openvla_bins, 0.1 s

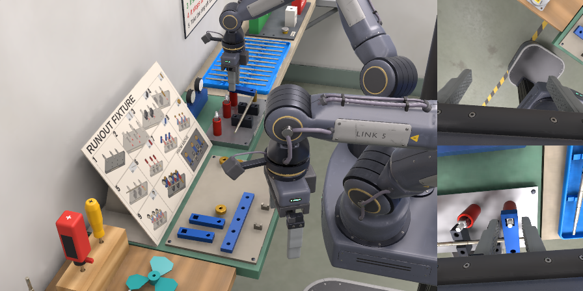R 49 -195 1739, 4 81 59, 31 -57 76, 33. L 110 134 929, 4 80 59, -15 -58 80, 110. Base. Camera 1775, -4 -80 -59

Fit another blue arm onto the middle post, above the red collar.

127 120 117 128 128 128 78 128 128 128 128 128 128 255 128 128 128
